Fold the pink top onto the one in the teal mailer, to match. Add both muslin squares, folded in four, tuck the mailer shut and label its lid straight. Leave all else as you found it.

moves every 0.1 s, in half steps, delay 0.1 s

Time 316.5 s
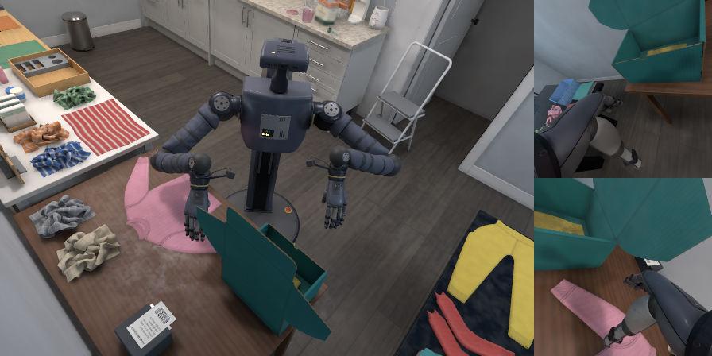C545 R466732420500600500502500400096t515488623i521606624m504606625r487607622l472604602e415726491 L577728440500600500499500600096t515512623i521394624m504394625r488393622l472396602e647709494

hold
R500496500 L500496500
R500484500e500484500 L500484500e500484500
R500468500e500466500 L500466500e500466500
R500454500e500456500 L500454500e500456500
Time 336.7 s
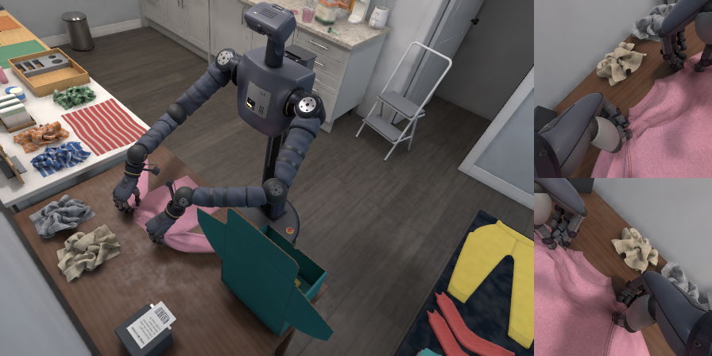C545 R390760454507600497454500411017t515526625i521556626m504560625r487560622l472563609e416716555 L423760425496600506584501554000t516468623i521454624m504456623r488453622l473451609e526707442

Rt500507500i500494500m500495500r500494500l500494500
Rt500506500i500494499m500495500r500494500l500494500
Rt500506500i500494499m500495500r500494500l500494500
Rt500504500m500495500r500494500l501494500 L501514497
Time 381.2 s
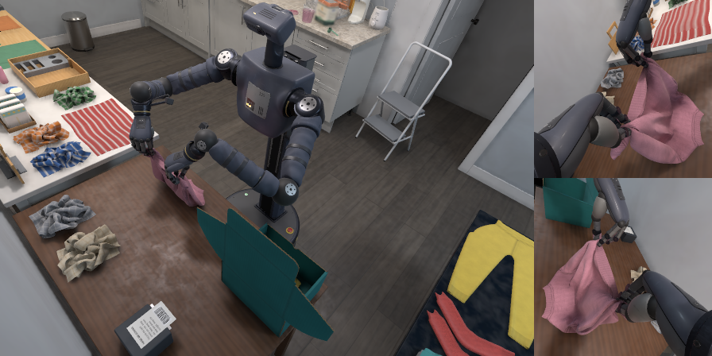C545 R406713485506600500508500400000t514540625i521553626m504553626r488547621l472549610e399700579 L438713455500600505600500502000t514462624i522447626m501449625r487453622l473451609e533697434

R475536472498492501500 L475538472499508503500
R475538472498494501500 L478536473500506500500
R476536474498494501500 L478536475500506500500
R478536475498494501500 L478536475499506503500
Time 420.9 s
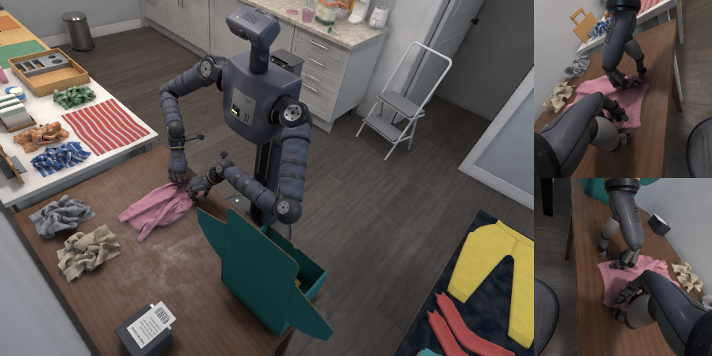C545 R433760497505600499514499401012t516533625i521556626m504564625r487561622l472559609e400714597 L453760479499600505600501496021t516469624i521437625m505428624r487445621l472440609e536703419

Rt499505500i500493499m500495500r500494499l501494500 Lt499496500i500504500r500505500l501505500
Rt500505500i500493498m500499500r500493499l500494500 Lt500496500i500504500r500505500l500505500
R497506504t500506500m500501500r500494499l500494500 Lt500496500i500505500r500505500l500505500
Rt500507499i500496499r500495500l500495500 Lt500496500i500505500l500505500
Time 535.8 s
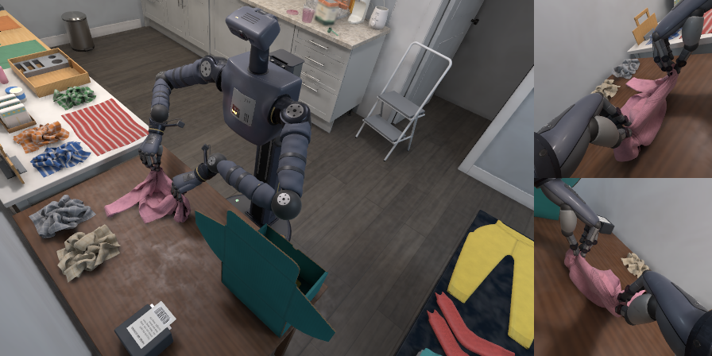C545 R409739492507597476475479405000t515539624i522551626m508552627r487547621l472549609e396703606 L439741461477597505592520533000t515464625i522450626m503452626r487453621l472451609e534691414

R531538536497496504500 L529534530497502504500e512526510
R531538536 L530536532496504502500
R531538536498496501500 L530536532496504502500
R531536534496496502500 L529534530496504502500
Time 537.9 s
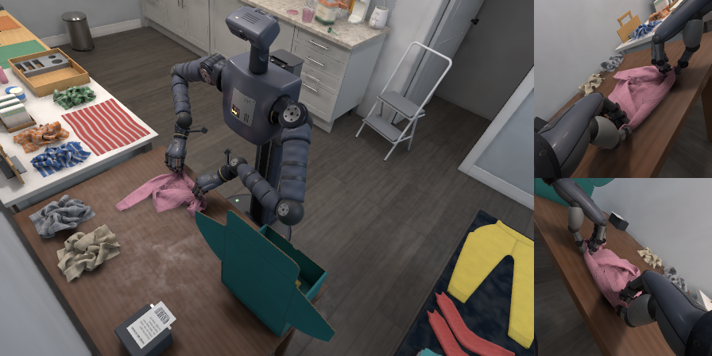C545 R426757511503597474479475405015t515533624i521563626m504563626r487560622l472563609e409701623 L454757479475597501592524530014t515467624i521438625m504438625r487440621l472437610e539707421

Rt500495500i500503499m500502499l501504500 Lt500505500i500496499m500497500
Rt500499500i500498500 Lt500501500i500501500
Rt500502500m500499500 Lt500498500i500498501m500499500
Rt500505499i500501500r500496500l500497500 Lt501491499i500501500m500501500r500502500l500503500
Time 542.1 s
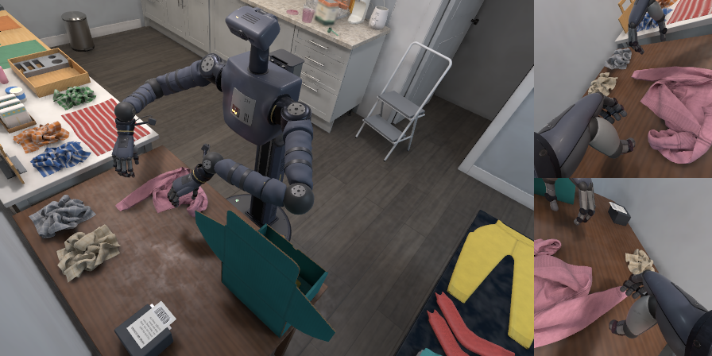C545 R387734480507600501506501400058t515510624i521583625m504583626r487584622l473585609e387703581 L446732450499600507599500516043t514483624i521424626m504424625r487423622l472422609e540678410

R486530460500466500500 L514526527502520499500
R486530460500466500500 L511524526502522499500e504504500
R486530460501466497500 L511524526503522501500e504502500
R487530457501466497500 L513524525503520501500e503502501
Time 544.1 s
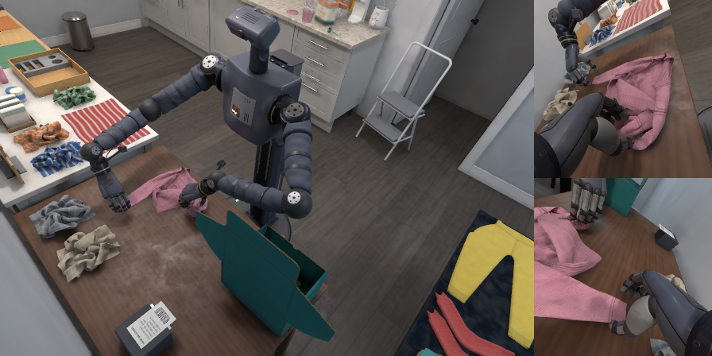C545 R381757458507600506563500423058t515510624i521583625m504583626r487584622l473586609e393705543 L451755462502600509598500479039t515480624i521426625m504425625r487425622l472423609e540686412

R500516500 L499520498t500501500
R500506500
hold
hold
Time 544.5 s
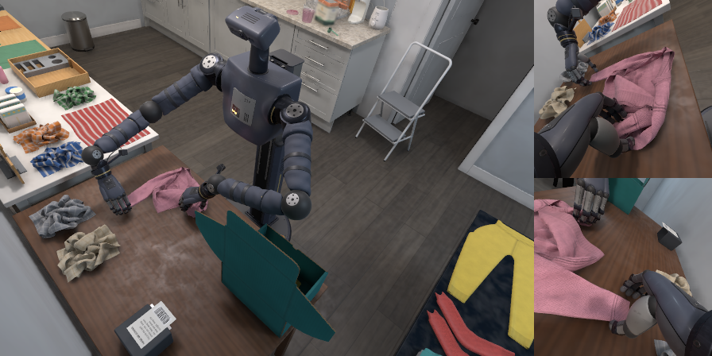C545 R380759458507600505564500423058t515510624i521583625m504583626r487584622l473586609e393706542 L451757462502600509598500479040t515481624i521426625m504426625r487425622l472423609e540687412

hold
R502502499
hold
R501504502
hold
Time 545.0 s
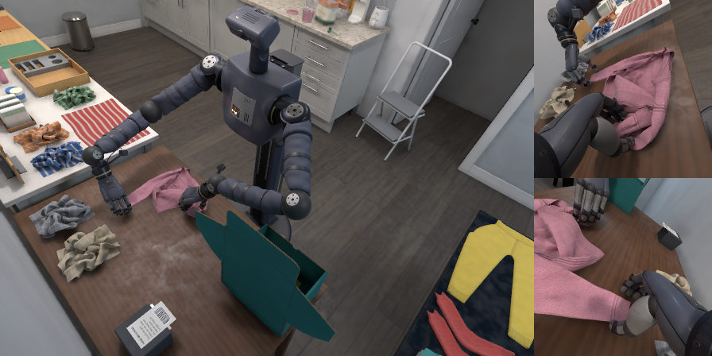C545 R381760458507600505564500423058t515510624i521583625m504583626r487584622l473586609e393706542 L451757462502600509598500479040t515481624i521426625m504426625r487425622l472423609e540687412

R500504500
R500504500
Rm500501500
hold
hold
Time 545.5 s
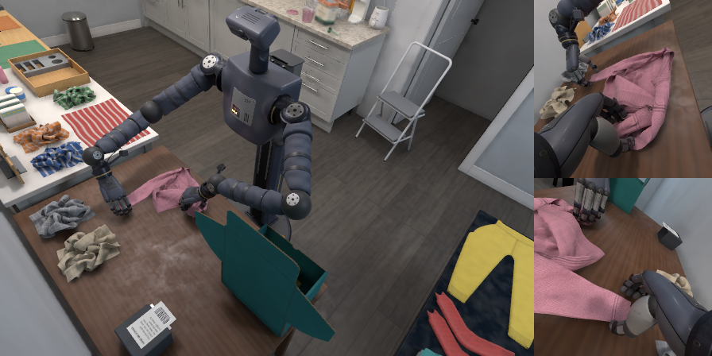C545 R381760458507600505564500423058t515510624i521583625m504583625r487584622l473586609e394706542 L451757462502600509598500479040t515480624i521426625m504426625r487425622l472423609e540687412

R500504500
R500506500
Rm500502500
R501506502m500502501
R501508502
hold
Rm500503501
Rt501500500
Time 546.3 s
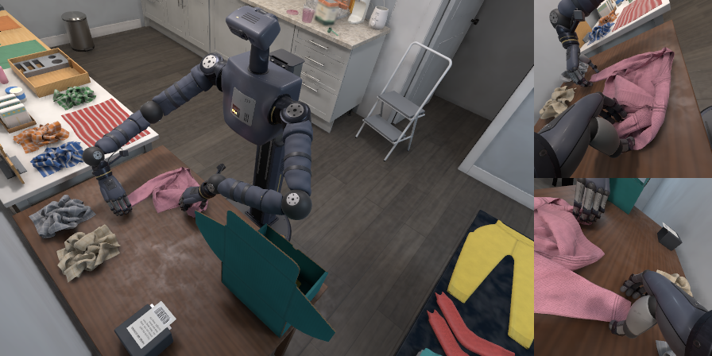C545 R381760458507600504564499423058t515510624i521583625m504582625r487584622l473586609e394706542 L451757462502600509598500479040t515481624i521426625m504426625r487425622l472423609e540687412

hold
Rm500503502
hold
Rm500504502 Lt500495500i500505500m500505500r500506500l500505500
hold
Lm500505500r500506500l500505500
Lt500496500i500505500m500505500r500506500l500505500
Rm499505501 Lm500505500r500506500l500505500
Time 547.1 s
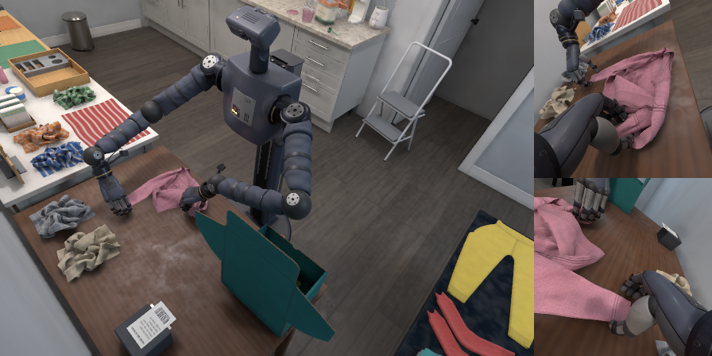C545 R381760458507600504564499423058t515510624i521583625m504582625r487584622l473586609e394706542 L451757462502600509598500479029t515475624i521432625m504432625r487433622l472430609e540687412

Lt500496500i500505500m500505500r500506500l500505500
Lt500496500i500505500m500505500r500506500l500505500
R500508500m500505502 Lt500496500i500505500m500505500r500506500l500506500
Lt500496500i500505500m500505500r500506500l500506500
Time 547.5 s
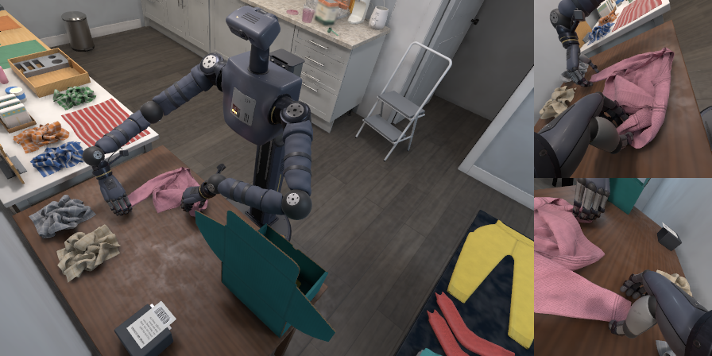C545 R381760458507600504564499423058t515510624i521583625m504583625r487584622l473586609e394706542 L451757462502600509598500479019t515471624i521437625m504437625r487439622l472435609e540687412

Rm500505502 Lt500496500i500505500m500505500r500506500l500506500
Lt500496500i500505500m500505500r500506500l500506500
Lt500495500i500505500m500505500r500506499l500506500
Rm500506501 Lt500495500i500506500m500505500r500506499l500506500
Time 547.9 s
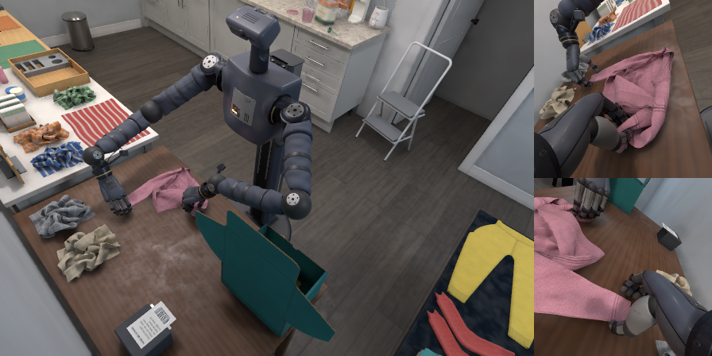C545 R381760458507600504564499423058t515510624i521583625m504583625r487584622l473586609e394706542 L451757462502600509598500479007t515466624i521444626m504444626r487448622l472444609e540687412

Lt500495500i500506500m500505500r500505500l500506500
Lt500495500i500506499m500506500l500505500
Lt500494500i500507499m500506500
Lt500493499m500505499
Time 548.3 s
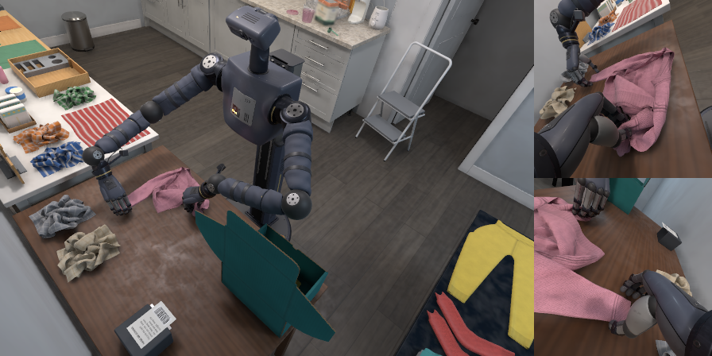C545 R381760458507600504564499423058t515510624i521583625m504583625r487584622l473586609e394706542 L451757462502600509598500479000t515464625i521448626m504449627r487453622l472450610e540687412

Lt500489497i500507498m500504498
Lt502471488i498515494m501509495
Lt505457478i497523489m502513493
Rm499506502 Lt506454473i498526487m502514492
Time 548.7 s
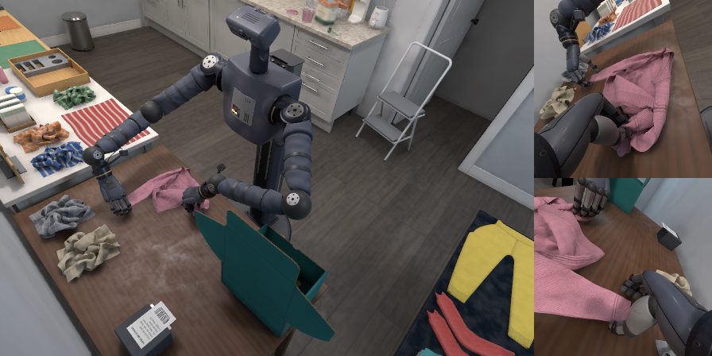C545 R381760458507600504564499423058t515510624i521583625m504583625r487584622l473586609e394706542 L451757462502600509598500479000t514463625i519449626m503451626r487453622l472451610e540687412

hold
Li497527486
Lt506455473m502514492
Rm500507501
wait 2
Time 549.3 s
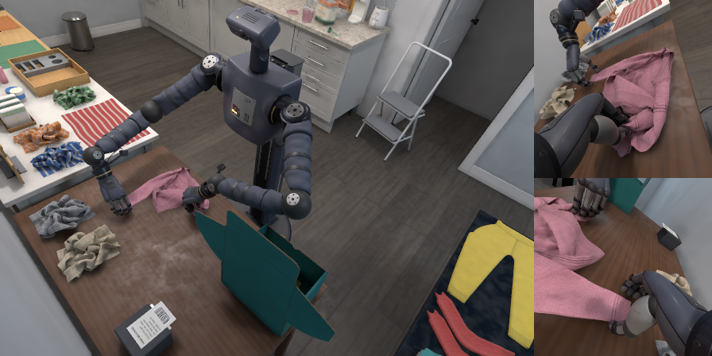C545 R381760458507600504564499423058t515510624i521583625m504583625r487584622l473586609e394706542 L451757462502600509598500479000t516461625i522449626m504451626r487453622l472451610e540687412

hold
hold
hold
L498502496
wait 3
Rt500505500i500495500m500497501r500495500l500494500
Rm500496500
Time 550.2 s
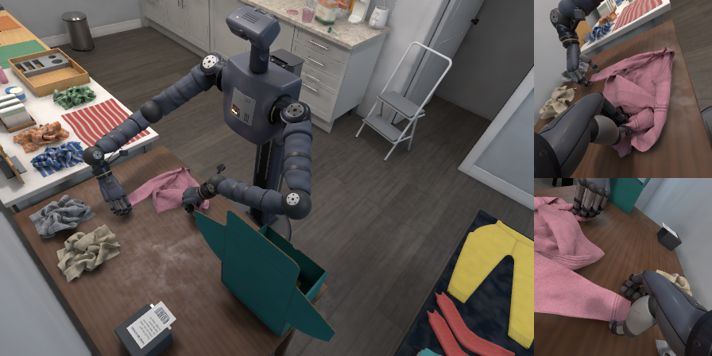C545 R381760458507600504564499423057t515511624i521582625m504583625r487583622l473584609e394706542 L451757461502600509598500479000t516461625i522449626m504451626r487453622l472451610e540687412

Rt500505500i500495500m500495500r500495500l500494500
Rt500504500i500495500m500495500r500495500l500494500
Ri500495500r500495500l500494500 L498500501
Rt500504500i500495500r500495500l500494500
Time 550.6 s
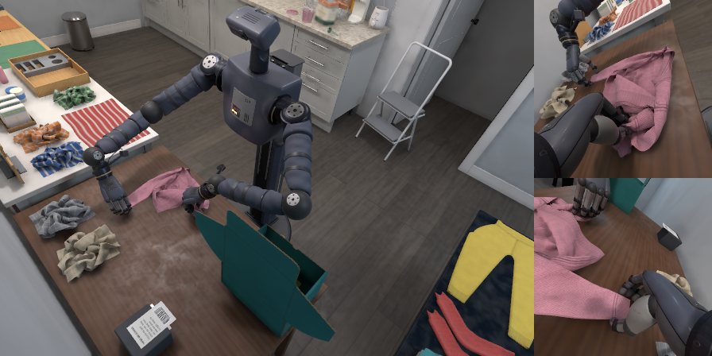C545 R381760458507600504564499423047t515516625i521575625m504580625r487576622l473575609e394706542 L451757461502600509598500479000t516461625i522449626m504451626r487453622l472451610e540687412

Rt500504500i500495500m500496500r500495500l500494500
R497506504t500505500i500495500m500496500r500495500l500495500
Rt500505500i500495500m500496500r500495500l500495500
Rt500505500i500495500m500496501r500495500l500495500
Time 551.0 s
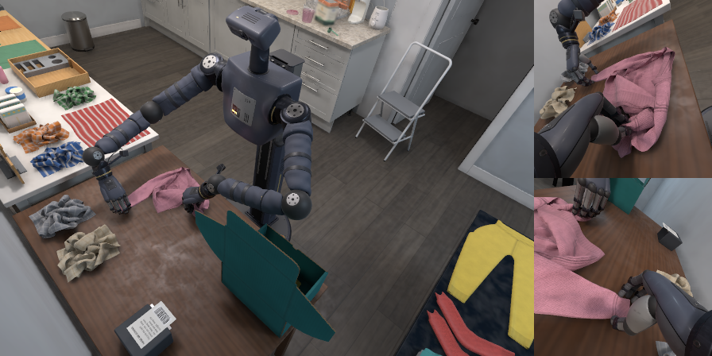C545 R381760458507600505564499423040t515519625i521570625m504578625r487571622l473569609e394706542 L451757461502600509598500479000t516461625i522449626m504451626r487453622l472451610e540687412

Rt500506500i500495500m500496501r500495500l500495500
Ri500495500m500496500r500495500l500496500
Rt500505500i500495500m500495500r500494500l500496500
Rt500506500i500495500m500495500r500494500l500496500
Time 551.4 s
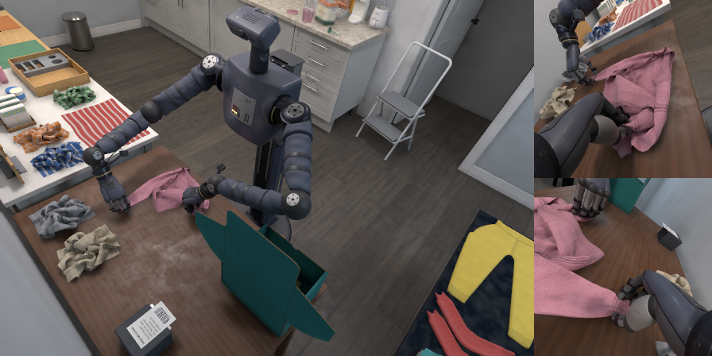C545 R381760458507600505564499423029t516525625i521563625m504575625r487564622l473563609e394706542 L451757461502600509598500479000t516461625i522449626m504451626r487453622l472451610e540687412

Rt499506500i500495500r500494500l500496500
Rt500506499i500495500m500496500r500494500l500496500
Rt500506499i500495500m500495500r500494500l500496500
Rt500506500i500495500r500494500l500496500
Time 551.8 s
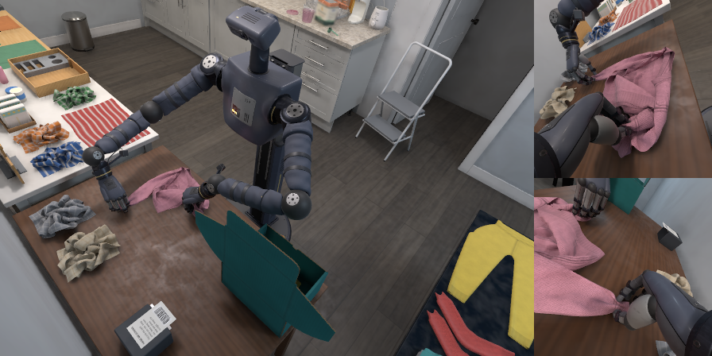C545 R381760458507600505564499423019t515530624i521558626m504571625r487557622l472559609e394706542 L451757461502600509598500479000t516461625i522449626m504451626r487453622l472451610e540687412

Ri500494500m500496500r500494500l500496500
R499506503t500504500i500494499m500496500r500494500l500496500
Rt500506500i500494499m500496501r500495499l500496500
Rt500506500i500494499m500496501l500495500
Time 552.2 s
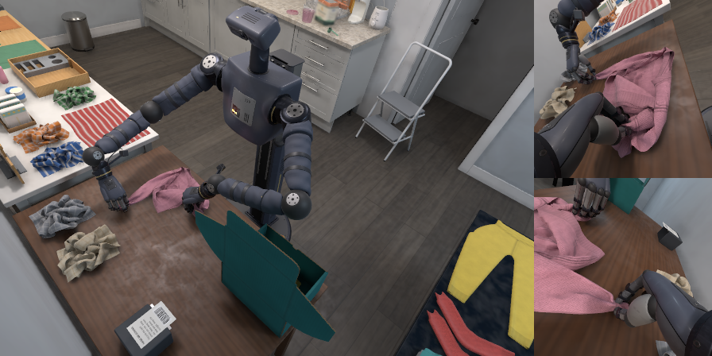C545 R381760458507600505564500423010t515535625i521552626m504566625r487549622l472553609e394706542 L451757461502600509598500479000t516461625i522449626m504451626r487453622l472451610e540687412

Rt500507499m500496500
Rt500509499m500495500r500499500
Rt500505499i500497499m500495500
Rm500495500
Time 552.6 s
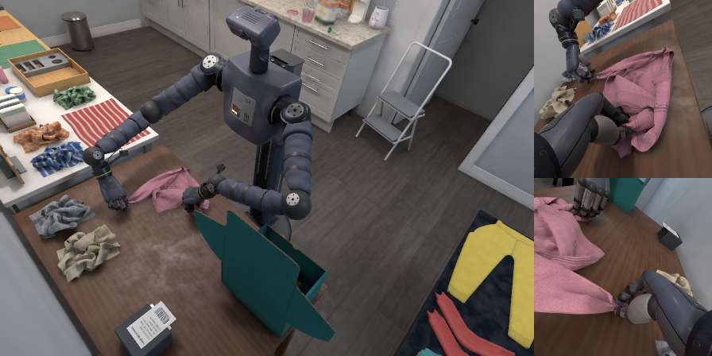C545 R381760458506600505564500423006t515536626i522551626m504561625r487547621l472549609e394706542 L451757461502600509598500479000t516461625i522449626m504451626r487453622l472451610e540687412

Rm500495500
R498506501i499497499m500495500
Rm500495500
Rm500495500
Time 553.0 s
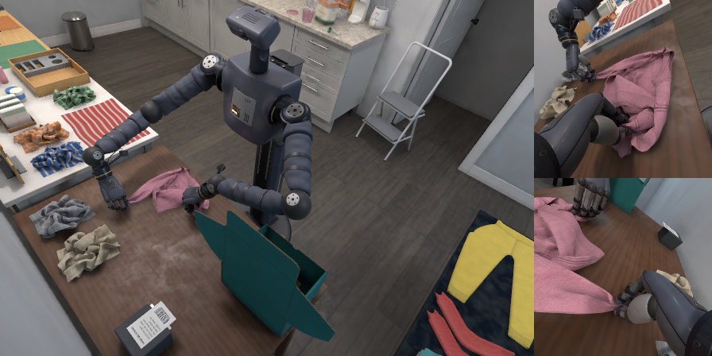C545 R381760458506600505564500423003t515535626i521551626m504555626r487547621l472549609e394706542 L451757461502600509598500479000t516461625i522449626m504451626r487453622l472451610e540687412

Rm500495500
R499508503m500494499
Rm500494499
Rt500508498m500498499
Rt502524492i499489496m500496498
Rt504539482i498481491m501492495
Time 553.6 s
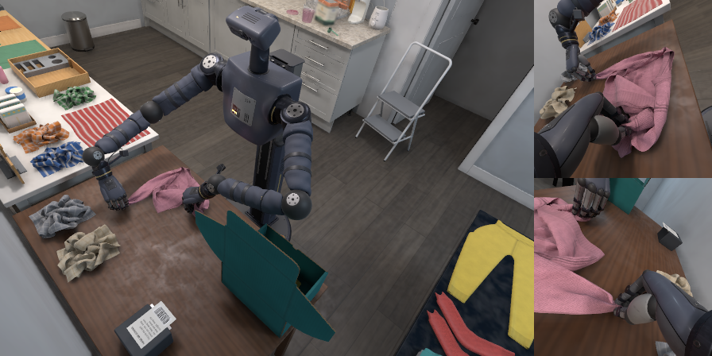C545 R381760458506600505564500423001t515535626i522551626m504552626r487547621l472549609e394706542 L451757461502600509598500479000t516461625i522449626m504451626r487453622l472451610e540687412

R499506503t506548473i497474487m501488493
hold
hold
R498506501
Rt506547473
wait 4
R500508500
hold
R498506501m501488494
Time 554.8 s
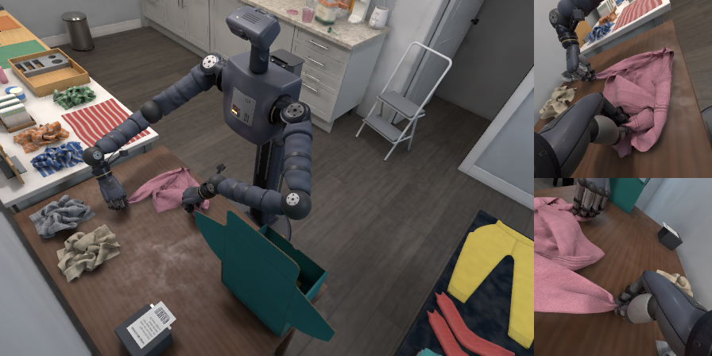C545 R381760458506600505564500423000t515537626i521551626m504551625r487547621l472549609e394706542 L451757461502600509598500479000t516461625i522449626m504451626r487453622l472451610e540687412

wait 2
Ri497473486
Rt506547473
R500506500
hold
Rm503489494
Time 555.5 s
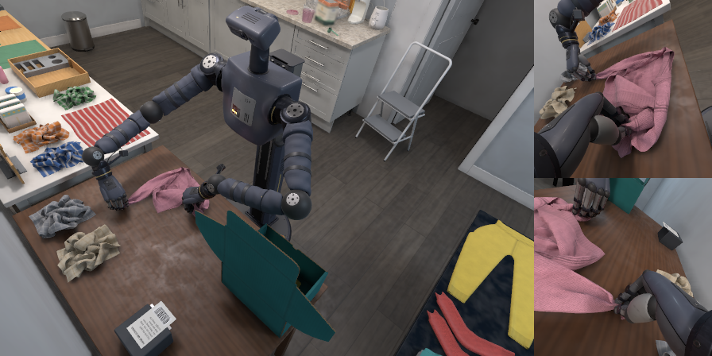C545 R381760458506600505564500423000t516538625i521552626m502550625r487547621l472549609e394706542 L451757461502600509598500479000t516461625i522449626m504451626r487453622l472451610e540687412

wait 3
R497490508502506499500 L504484494
R494474514502510499500 L506468490500502500500
R490464516501510497500 L508460489
R490460516499510498500 L511460490500504500500
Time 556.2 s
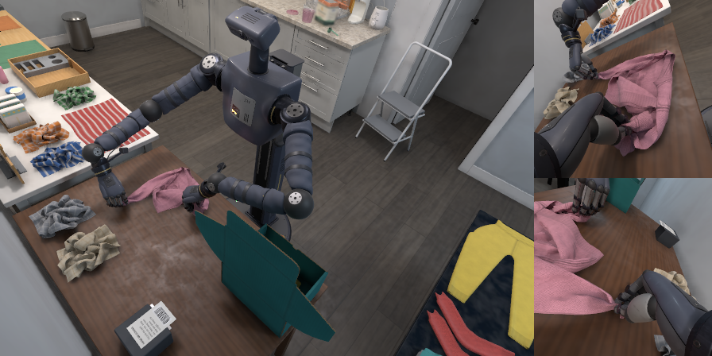C545 R379756461508600506560500420000t516538625i522552626m502549625r487547621l472549609e392706546 L452752460502600509598500478000t516461625i522449626m504451626r487453622l472451610e542684411

R491460513499512498500 L510462488e514468493
R493464513502510499500 L508464489502502499500e512470494
R496478509502506499500 L505478493502502499500e507480496
hold
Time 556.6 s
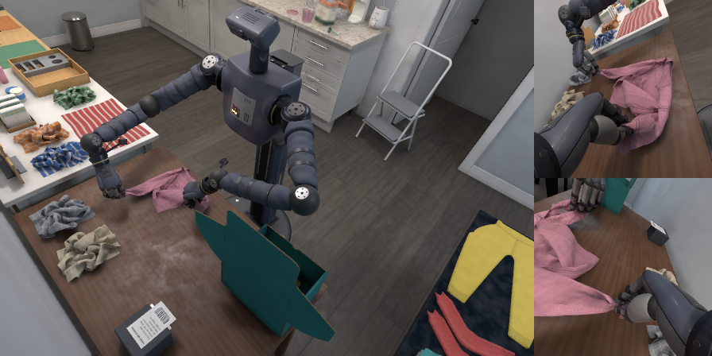C545 R378749463509599506554500416000t516538625i522552626m502549625r487547621l472549609e390704551 L454744458502600510597500476000t516461625i522449626m504451626r487453622l472451610e545678410

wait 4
L501500502
hold
hold
hold
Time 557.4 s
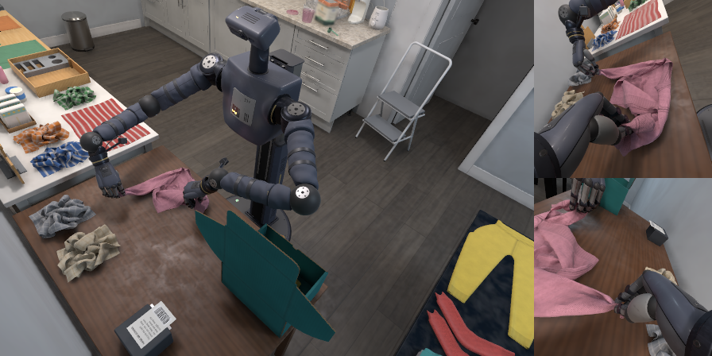C545 R378749463509599506554500416000t516539625i522552626m502549624r487547621l472549609e390704551 L454745458502600510597500476000t516461625i522449626m504451626r487453622l472451610e545678410

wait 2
R490492516500510500500 L505494493500504500500
R479486533500518500500 L511490486500508500500
R474484542500520500500 L513488482498510501500
R476484541500520500500 L512488485498510501500
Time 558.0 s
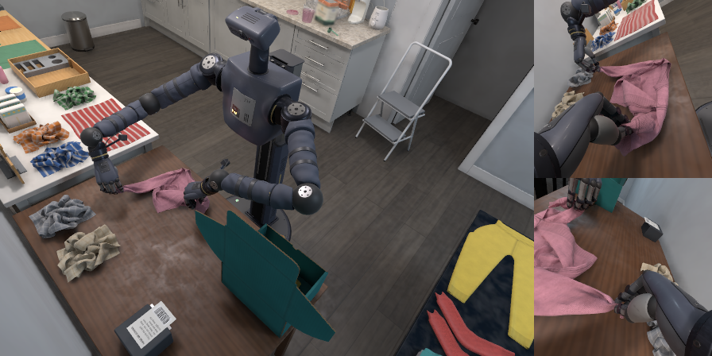C545 R374746469509599505545500411000t516539625i522552626m502549624r487547621l472549609e388705558 L456743455502600509596500471000t516461625i522449626m504451626r487453622l472451610e547676410

R477484539500522500500 L513488482500510500500
R477486539500522500500 L512488480500510500500
R477484539500520500500 L512488483500510500500
R476484541500520500500 L512488483500510500500
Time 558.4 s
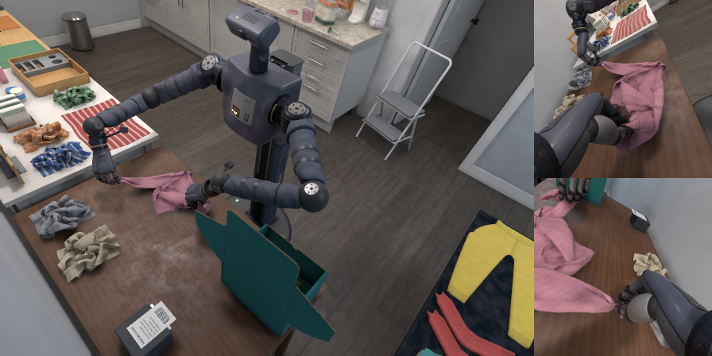C545 R369743477510599503531500405000t516539625i522553626m502549625r487547621l472549609e387704569 L458741451503600509593500464000t516461625i522449626m504451626r487453622l472451610e551673410

R476484541500520500500 L513486482500510500500
R478484540500520500500 L513488482500510500500
R477484539500520500500 L513488482499510498500
R478486540500522500500 L513490482499512498500
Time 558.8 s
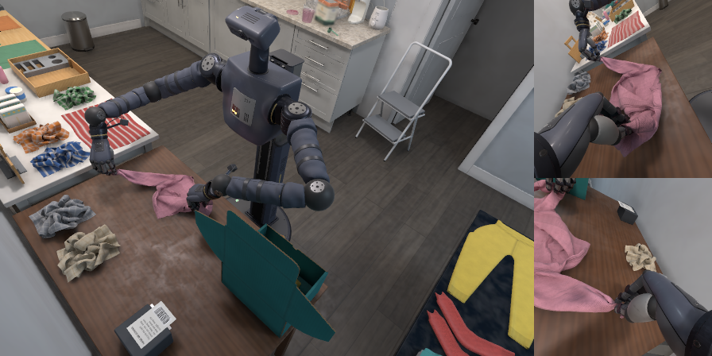C545 R364739486510599501516500401000t516539625i522553626m502549625r487547621l472549609e387702579 L461738447504600508590500457000t516461625i522449626m504451626r487453622l472451610e554671410

R487492545502522499500 L513496482498512501500e510492502
R496498549500522500500 L513506482499512503500
R502502553500520500500e507480568 L513510482498512501500
R504502552500520500500 L516510483500510500500
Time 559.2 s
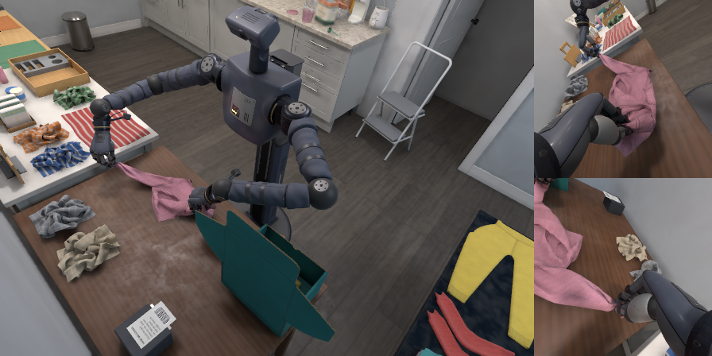C545 R363739496510599500499500400000t516539625i522553626m502549625r487547621l472549609e388699592 L464738443504600507586500449000t516461625i522449626m504451626r487453622l472451610e557671411

R504502552500522500500 L515508481500510500500
R502502553500522500500 L515508481498512501500
R504502552502522499500 L515510481498512501500
R504502552501522497500 L515510481498512501500
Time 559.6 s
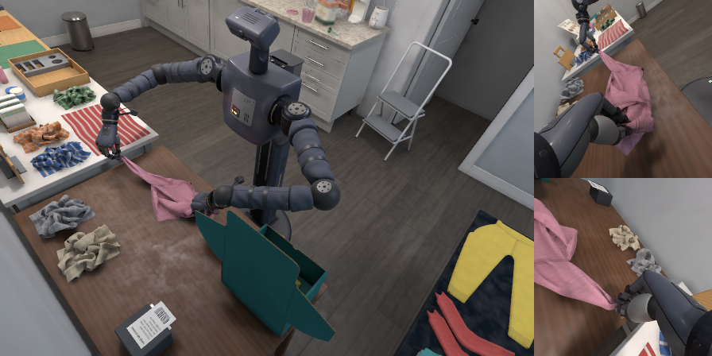C545 R363739508510599498483500402000t515539625i522553626m502550625r487547621l472549609e391692606 L467740439504600506582501442000t516461625i522448626m504451626r487453622l472451610e559672411

R504502552499520498500 L515510481498512501500
R502500553500520500500 L515510481498512501500
R502502553500522500500 L515508481498510501500
R502502548500520500500 L513508482498510501500t506456474
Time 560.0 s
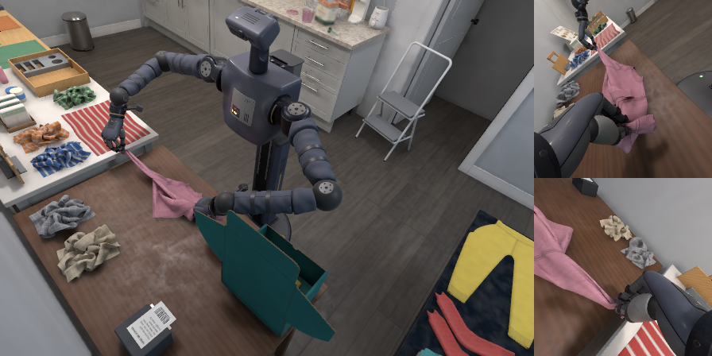C545 R364739518510599497469500405000t515539625i522553626m502550625r487547621l472549609e393684615 L470742436503600505577500436000t515461625i522449626m504451626r487453622l472451610e561673412

R503500528500512500500 L508506489
R500500509
hold
R498500501
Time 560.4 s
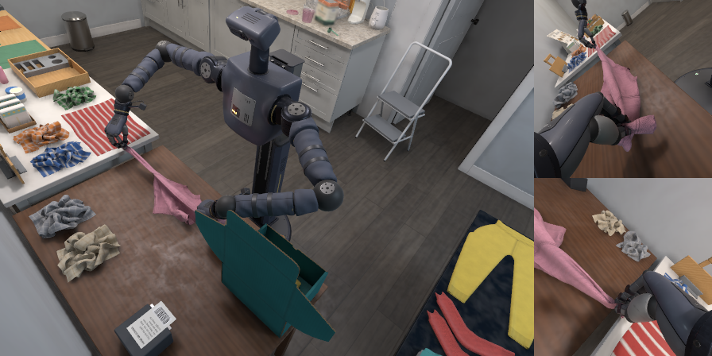C545 R364740523510599496462500407000t515539625i522553626m502550625r487547621l472549609e395674620 L471743434503600504574500433000t515460625i522449626m504451627r487453622l472451610e562674412

hold
hold
hold
hold
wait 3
